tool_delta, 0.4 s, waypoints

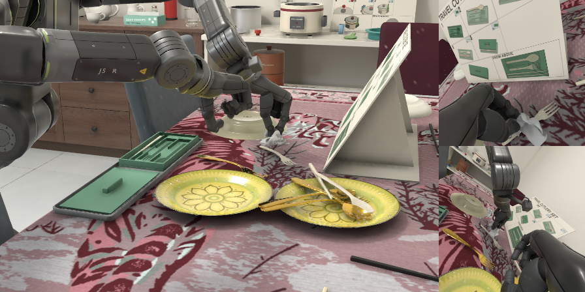R 13 310 1048, 22 94 27, 60 -34 72, 9, tips 18 30 106, 18 64 108, 7 44 74, -10 41 66, -22 39 60. L 123 395 1261, 3 100 -7, -93 0 -36, 0, tips 14 -40 125, 25 -49 125, 3 -48 126, -10 -43 56, -22 -42 51. Base. Camera 1197, 0 32 95, 100 1 0

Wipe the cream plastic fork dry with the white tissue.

R500500500500500500499t500500499i500500500m500500499r500500500l500500500 L533502522501505497500t502480492i496509496m502509495r500500500l501501500 B500500500
